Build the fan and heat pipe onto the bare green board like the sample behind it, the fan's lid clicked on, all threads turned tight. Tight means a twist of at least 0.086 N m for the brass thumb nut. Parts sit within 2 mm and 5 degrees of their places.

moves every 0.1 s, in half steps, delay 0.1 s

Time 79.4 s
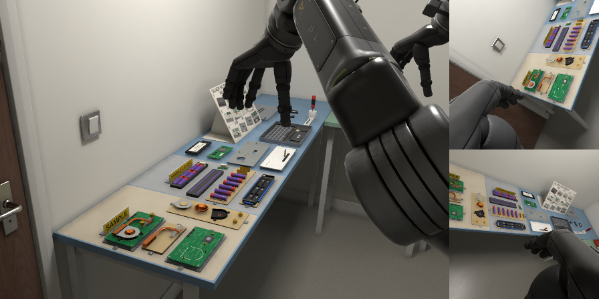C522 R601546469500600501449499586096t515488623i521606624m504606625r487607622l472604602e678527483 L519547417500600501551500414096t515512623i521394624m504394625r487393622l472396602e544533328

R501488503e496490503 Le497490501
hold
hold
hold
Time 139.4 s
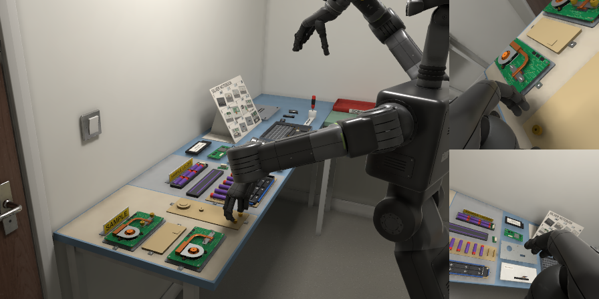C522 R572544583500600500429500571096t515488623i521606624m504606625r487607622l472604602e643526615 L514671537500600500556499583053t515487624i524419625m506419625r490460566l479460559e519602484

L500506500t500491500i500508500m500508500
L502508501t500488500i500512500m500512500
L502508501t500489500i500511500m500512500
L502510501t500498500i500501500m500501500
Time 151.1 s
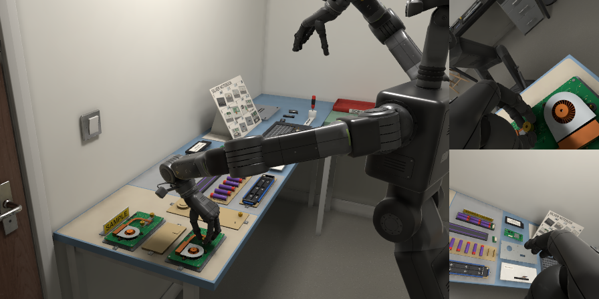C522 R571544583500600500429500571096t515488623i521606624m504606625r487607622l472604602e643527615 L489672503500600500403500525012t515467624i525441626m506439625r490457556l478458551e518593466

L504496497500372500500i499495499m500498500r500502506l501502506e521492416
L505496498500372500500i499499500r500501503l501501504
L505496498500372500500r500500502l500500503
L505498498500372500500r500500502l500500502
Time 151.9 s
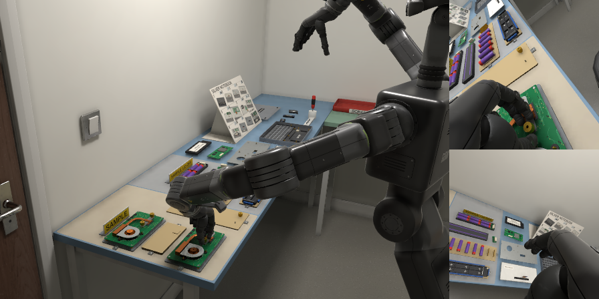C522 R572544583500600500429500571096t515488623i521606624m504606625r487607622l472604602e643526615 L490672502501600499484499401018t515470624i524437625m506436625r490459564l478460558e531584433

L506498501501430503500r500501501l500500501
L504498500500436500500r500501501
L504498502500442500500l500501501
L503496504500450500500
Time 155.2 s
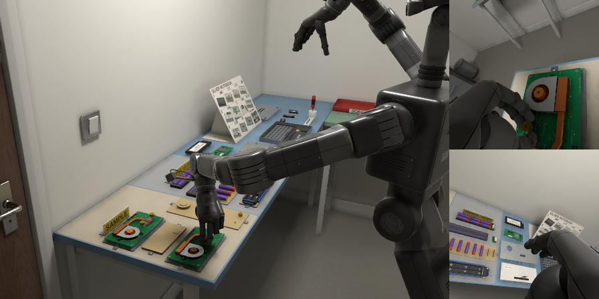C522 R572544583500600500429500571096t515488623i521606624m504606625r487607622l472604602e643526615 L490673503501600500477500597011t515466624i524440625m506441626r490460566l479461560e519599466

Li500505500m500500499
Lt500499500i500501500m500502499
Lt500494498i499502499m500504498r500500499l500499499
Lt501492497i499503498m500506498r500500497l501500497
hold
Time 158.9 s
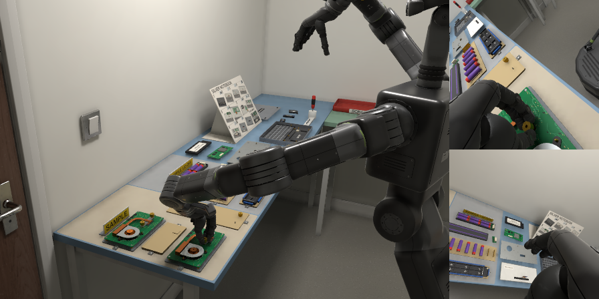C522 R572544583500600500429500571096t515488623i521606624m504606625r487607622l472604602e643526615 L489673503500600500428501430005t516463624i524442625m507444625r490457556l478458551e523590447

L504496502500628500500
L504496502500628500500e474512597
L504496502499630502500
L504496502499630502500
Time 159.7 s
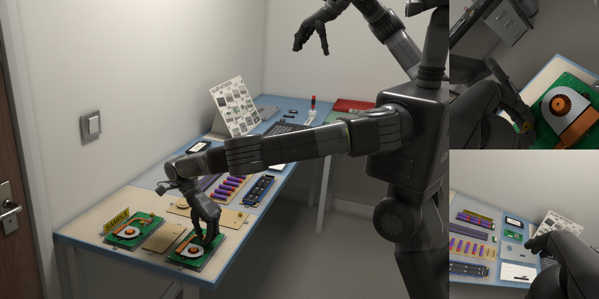C522 R572544583500600500429500571096t515488623i521606624m504606625r487607622l472604602e643527615 L490673503501600500426501568005t516464624i524442625m507444625r490457556l478458551e516591471

L503496499
Li499506499m499505498
hold
Lt499490497i499505498m500504498
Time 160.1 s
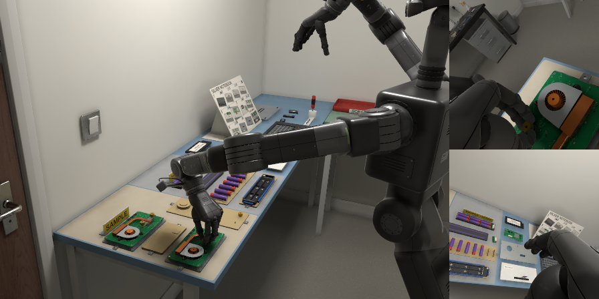C522 R572544583500600500429500571096t515488623i521606624m504606625r487607622l472604602e643527615 L490673503501600500432501573005t515464624i524443626m506444625r490457556l478458551e516591471

L503494499502494501500t500496499i500502499m500502499
L503494499502488501500t500501500i500499499m501500500
L503492499500476500500t500501500i500499500m500499500
L502492501499462502500t500502500i499498500m500498500
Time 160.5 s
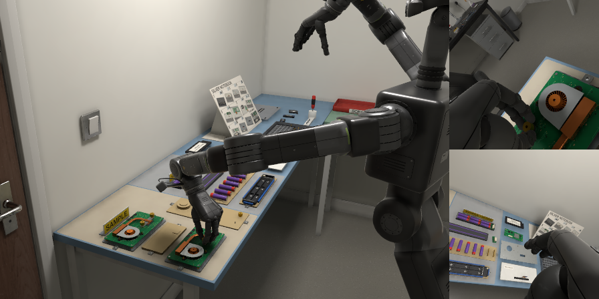C522 R572544583500600500429500571096t515488623i521606624m504606625r487607622l472604602e643527615 L490673503501600500427501568008t515465624i524441625m506442626r490457556l478458551e516591471

L502494501499432502500t500502500i500498500m500498499
L501496498500402500500t500503500i500497500m500497500
L501498498500382500500t500502500i500497500m500497500e508506461
L502498496500374500500i500498500m500498500
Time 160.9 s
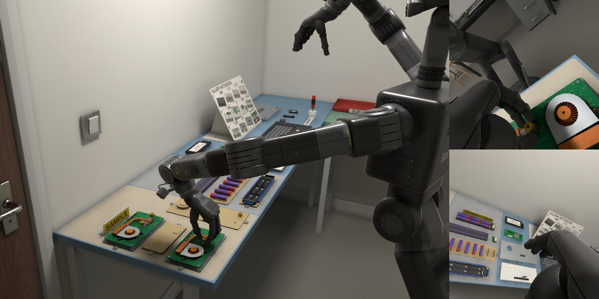C522 R572544583500600500429500571096t515488623i521606624m504606625r487607622l472604602e643527615 L490672503501600500402501519014t515468624i524438625m506439626r490457556l478458551e517593467

L503496499500372500500t500501500m500497500r500501502l500501501
L504496497500372500500r500502506l501502505
L504496497500372500500r500502504l500502504e534476397
L504496497500372500500r500501507l501502504
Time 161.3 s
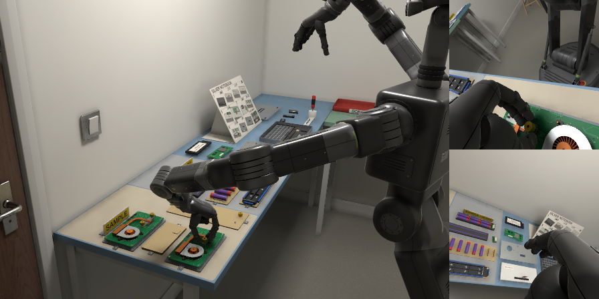C522 R572544583500600500429500571096t515488623i521606624m504606625r487607622l472604602e643526615 L489672503501600499420500440017t515469624i524437625m506436626r490459560l478460554e522591451

L504498497500372500500t500501500r500501505l500501505
L505498498499374502500
L507496499501390503500r500500502
L506496501501410503500r500500501
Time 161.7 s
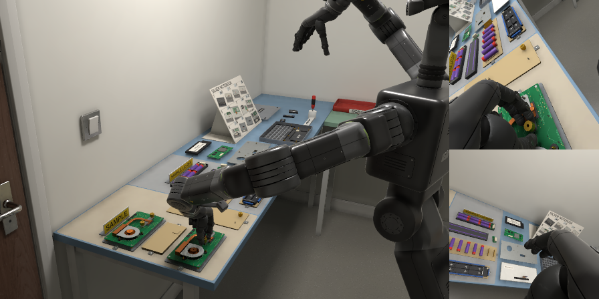C522 R572544583500600500429500571096t515488623i521606624m504606625r487607622l472604602e643526615 L489672502501600499487499401018t515470624i524437625m506436626r490460565l478461559e530584434

L506498501499426502500
L504498502500432500500
L504498502500440500500
L504498502502448501500
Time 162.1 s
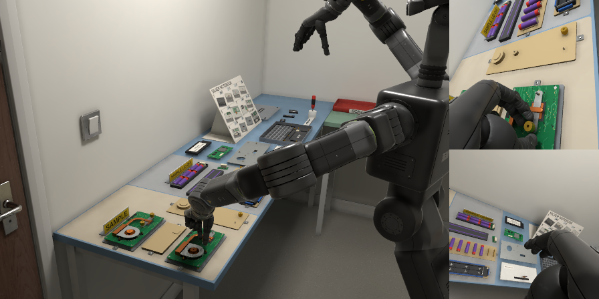C522 R572544583500600500429500571096t515488623i521606624m504606625r487607622l472604602e643526615 L490672502501600499532499405018t515470624i524437625m506436626r490460566l478461559e534581428

L504498502500454500500
L504496502500454500500
L504496502500454500500
L504498502499452502500
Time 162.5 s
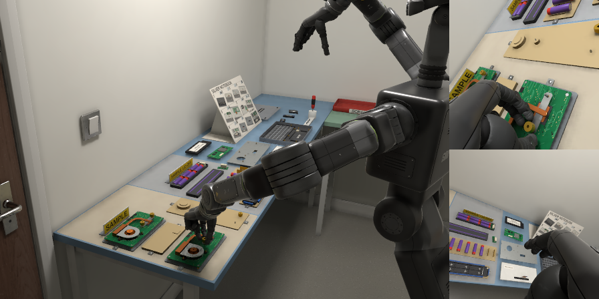C522 R572544583500600500429500571096t515488623i521606624m504606625r487607622l472604602e643526615 L490672502501600500558499419018t515470624i524437625m506436626r490460566l478461559e536580427

L502498501499446502500
L501498503500442500500
L501496503500438500500
L501496503500432500500
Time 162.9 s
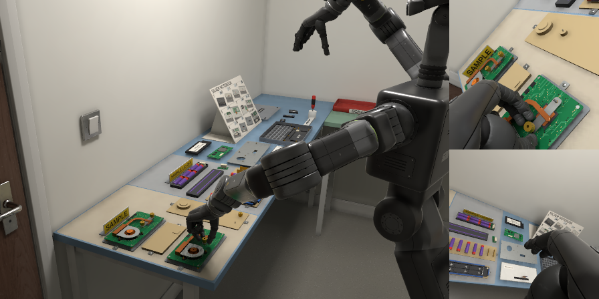C522 R572544583500600500429500571096t515488623i521606624m504606625r487607622l472604602e643526615 L490672502501600500583499444018t515470624i524437625m506436626r490460566l478461559e535581428

L502496501499410502500
L501498503499388502500e460530556
L503498504499374502500
L500496504499372502500
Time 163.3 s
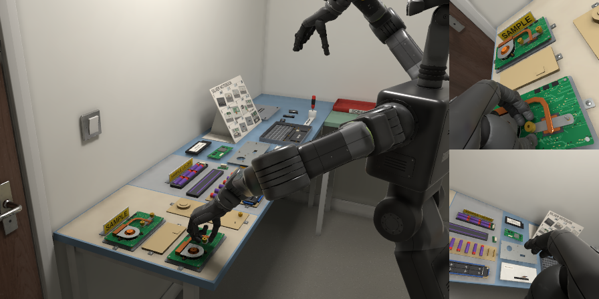C522 R572544583500600500429500571096t515488623i521606624m504606625r487607622l472604602e643526615 L490672503501600500600499507018t515470624i524437625m506436626r490460566l478461559e529586436

L503498504498370499500e454538596
L504500502498372499500
L503498504498372499500
L504500502498372499500e476532585
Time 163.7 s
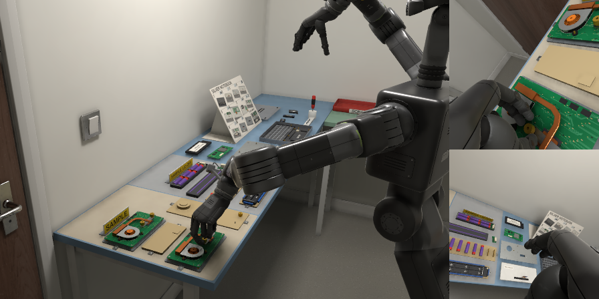C522 R572544583500600500429500571096t515488623i521606624m504606625r487607622l472604602e643526615 L490672503500600501563500578018t515470624i524437625m506436626r490460566l478461559e521593452

L504498502499370497500
L502498501499380497500
L502500501499408497500
L503504499498440499500
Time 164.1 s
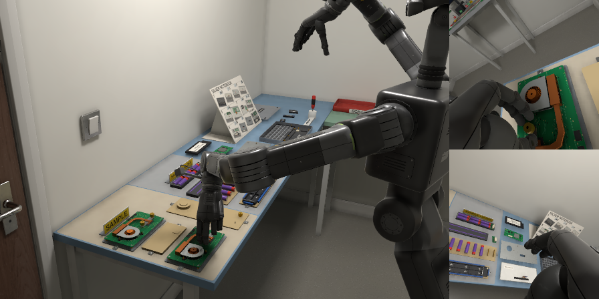C522 R571544583500600500429500571096t515488623i521606624m504606625r487607622l472604602e643526615 L490672503501600500491500600018t515470624i524437625m506436626r490460566l478461559e519598464

L503502499500472500500
L504500500500490500500
hold
hold
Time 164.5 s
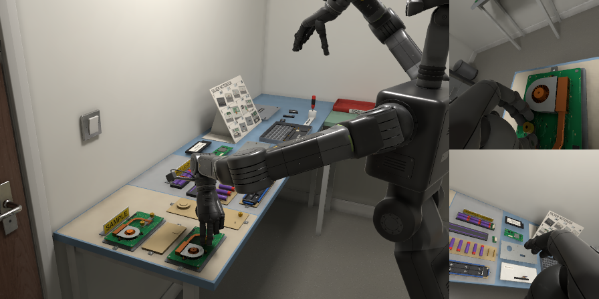C522 R572544583500600500429500571096t515488623i521606624m504606625r487607622l472604602e643526615 L490673503501600500479500598018t515470624i524437625m506436626r490460566l478461559e519599465

Li500501500m500502499
Lt500496500i500505500m500506499
hold
Li500505500
Lt500497500i499500500m500504500
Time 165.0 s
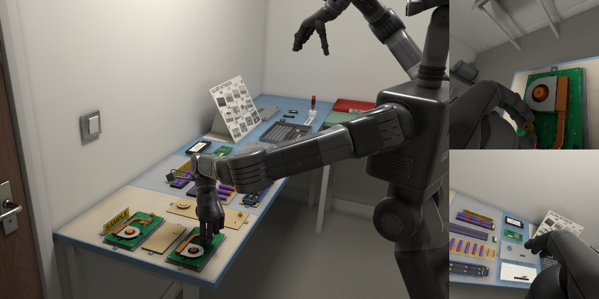C522 R572544583500600500429500571096t515488623i521606624m504606625r487607622l472604602e643526615 L490673503501600500479500598010t515466624i524441626m506442625r490460566l478461559e519599465

Lt500497500m500504500
Lt500501500i500502499m500499500
Lt500496499i500505499m500501499
Lt501491497i499508498m500503498r500500497l501499497
Lt501493498i499505499
Lr500500497
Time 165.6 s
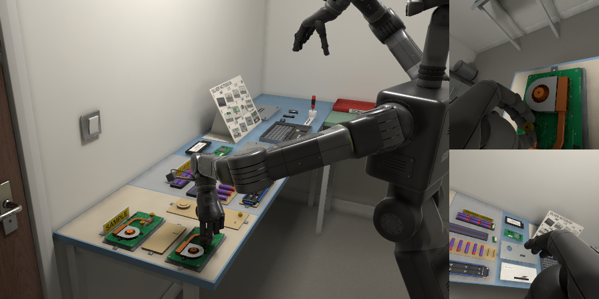C522 R572544583500600500429500571096t515488623i521606624m504606625r487607622l472604602e643526615 L490673503501600500479500598007t515465624i524442626m506442625r490460564l479461558e519599465

L502496501500512500500t501494498i499505498r500500497l501500498
L502496501500528500500r500500497l500500498
L503496499502560501500l500500498e500484479
L503496499502594501500r500500497l500500498
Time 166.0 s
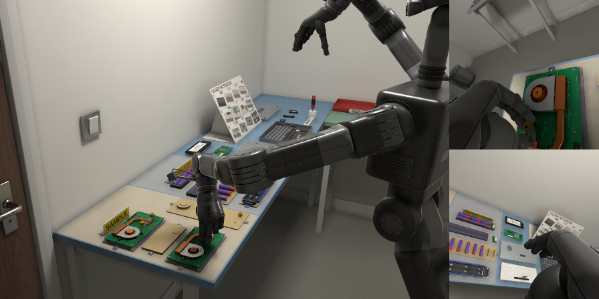C522 R572544583500600500429500571096t515488623i521606624m504606625r487607622l472604602e643526615 L490673503501600500490500599007t515464624i524443625m507443625r490460561l479460555e519598464

L503496499502618501500
L503496499502626501500t500493498r500499497l500499498
L501496498502626501500t500491497i499505498m499504498l500499498
L501496498502626501500t500490497i499506498e527464417
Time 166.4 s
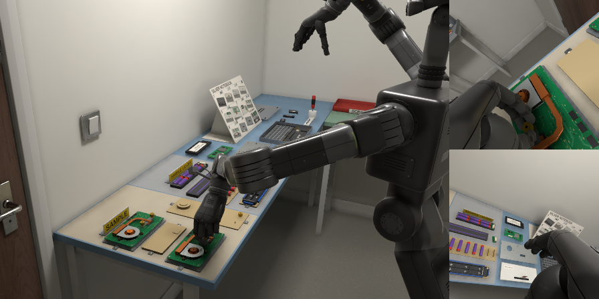C522 R572544583500600500429500571096t515488623i521606624m504606625r487607622l472604602e643526615 L490673503501600500560499580006t516464624i524443625m506443625r490459558l479460553e522593451

L501496498499626502500r499499499l500499499
L501496498502624501500t500489497l500499499
L501496498502626501500r499499499
L501496498502626501500r500498499
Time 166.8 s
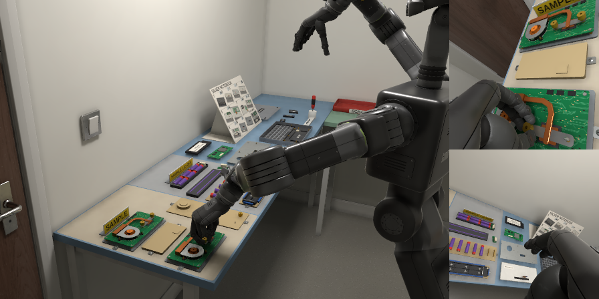C522 R572544583500600500429500571096t515488623i521606624m504606625r487607622l472604602e643526615 L490673503501600500599499511005t515464624i524444625m505444624r490458557l478458551e529586435

L501496498502610501500
L499496497502588501500
L498498499501570498500
L498498499501564498500
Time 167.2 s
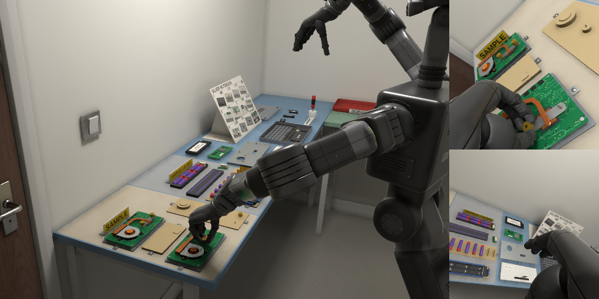C522 R572544583500600500429500571096t515488623i521606624m504606625r487607622l472604602e643526615 L490673502501600500584499446005t516463624i524443625m505443624r490457556l478458551e535581428

L500496500500558500500
L500496500502550501500t499494498m501503499
L500498500502546501500t499495498i498505498
L500498500500544500500
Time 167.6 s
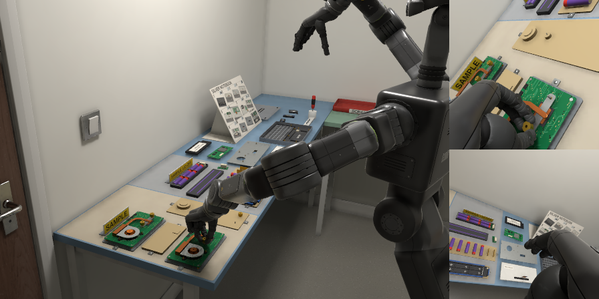C522 R572544583500600500429500571096t515488623i521606624m504606625r487607622l472604602e643526615 L490673502501600500560499420005t516464624i524443625m506443625r490457556l478458551e535581427

L500498500500546500500t499494498
L500496500500546500500t499492497i499506498
L501498498500552500500t499490497i499507498
L500498500500560500500m499504499
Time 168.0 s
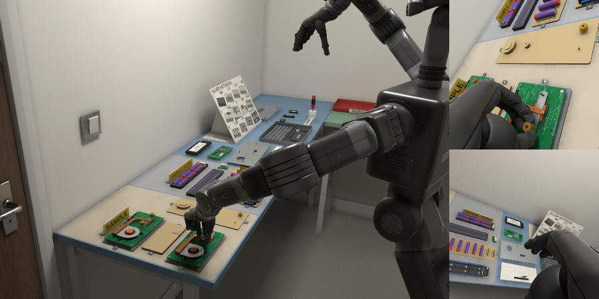C522 R572544583500600500429500571096t515488623i521606624m504606625r487607622l472604602e643526615 L490673502501600500534499406006t516464624i524443625m507443625r490457556l478458551e534582428

L502496501500566500500
L502496501502572501500m500504498
L501498503502590501500e465520551
L501498503500612500500
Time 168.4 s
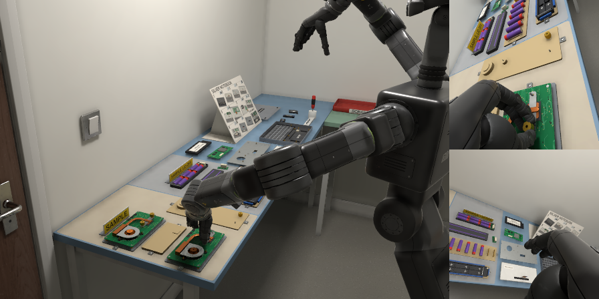C522 R572544583500600500429500571096t515488623i521606624m504606625r487607622l472604602e643526615 L490673502500600500492500400005t516463624i524443625m506443625r490457556l478458551e530585434

L501496503500626500500
L501498503498628499500
L501498503498630499500e457530611
L502496501498630499500
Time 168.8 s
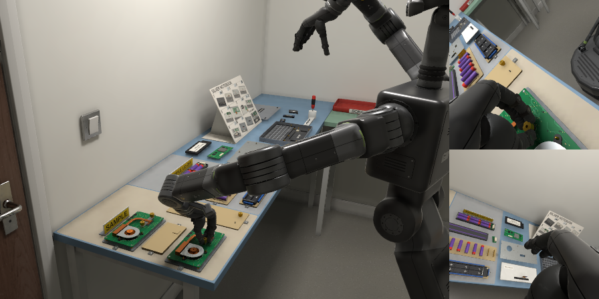C522 R572544583500600500429500571096t515488623i521606624m504606625r487607622l472604602e643526615 L489673503500600501418500443005t516464624i524443625m507443625r490457556l478458551e521591451

L504496502498630499500
L504496502498628499500e482506586
L504496502498628499500
L504496502497624501500
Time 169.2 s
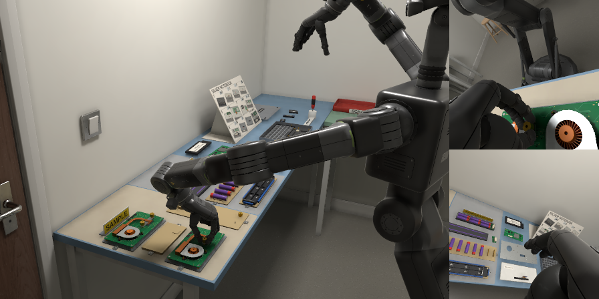C522 R571544583500600500429500571096t515488623i521606624m504606625r487607622l472604602e643526615 L490673503501600501401501512005t516464624i524443625m507443625r490457556l478458551e517592467

L504496500497608501500e493488533
L503496499499586502500
L503496499499552502500
hold
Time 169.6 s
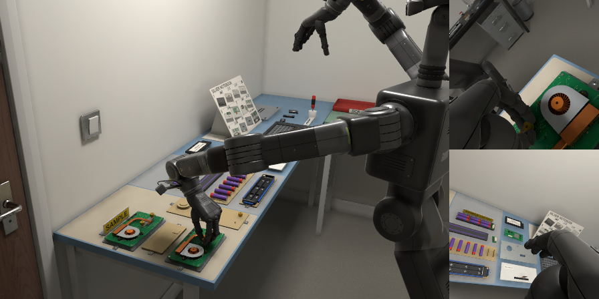C522 R572544583500600500429500571096t515488623i521606624m504606625r487607622l472604602e643526615 L490673503501600501430500572005t515464624i524443625m507443625r490457556l478458551e516590471

L503496499497506501500t498495498i499505498m500502499
hold
L502496501
L502494501500494500500t500497499i499502499m500501499
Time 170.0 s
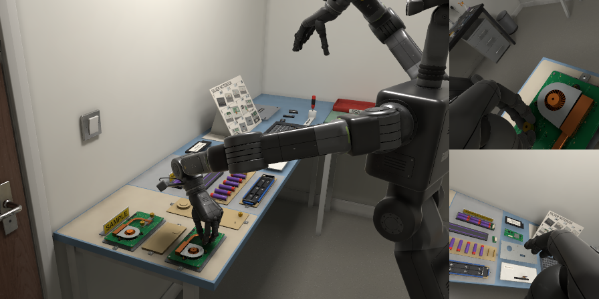C522 R571544583500600500429500571096t515488623i521606624m504606625r487607622l472604602e643526615 L490673503501600500432501574006t514464624i524444625m507443625r490457556l478458551e516590472

L502494501500488500500t501500500i500499500m500501500
L503492499500478500500t501501500i500499500m500499500
L503492499500468500500t501502500i500498500m500499500
L503494499500440500500t500502500i500498500m500498499
